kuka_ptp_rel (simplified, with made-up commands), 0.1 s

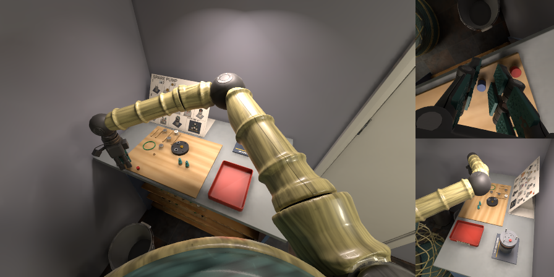R joints 99 0 72 86 -79 -73 -21, 683 261 918, -1 0 -100, 98 22 -1, 22. Torso joints 667. Base. Head -13 43. Camera 131 -19 1521, 71 -17 -68, -23 -97 0

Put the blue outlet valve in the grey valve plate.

PTP_REL {A1 0.00, A2 -0.03, A3 -0.02, A4 -0.08, A5 0.07, A6 -0.03, A7 -0.07}
GRIP(8.5)
